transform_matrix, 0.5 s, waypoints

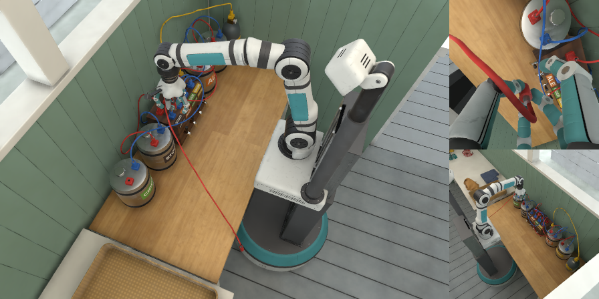R 555 96 407, 4 1 -100, 15 -99 -1, 11, tips 0 -12 146, 45 -14 151, 8 12 147, -8 11 146, -46 -15 151. Base. Camera 62 758 1395, 20 -47 -86, -92 -38 0
matrix: 0.988 0.150 0.039 0.555 0.150 -0.989 0.012 0.096 0.041 -0.006 -0.999 0.407; gripper: 0.011; thumb: 0.000 -0.012 0.146; index: 0.045 -0.014 0.151; middle: 0.008 0.012 0.147; ring: -0.008 0.011 0.146; little: -0.046 -0.015 0.151
base: 0.000 0.000 0.000

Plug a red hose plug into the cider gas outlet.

matrix: 0.985 -0.138 0.103 0.633 -0.137 -0.990 -0.012 -0.054 0.104 -0.002 -0.995 0.393; gripper: 0.026; thumb: 0.000 0.022 0.116; index: 0.046 -0.014 0.151; middle: -0.012 -0.017 0.119; ring: 0.012 -0.017 0.120; little: -0.045 -0.015 0.151
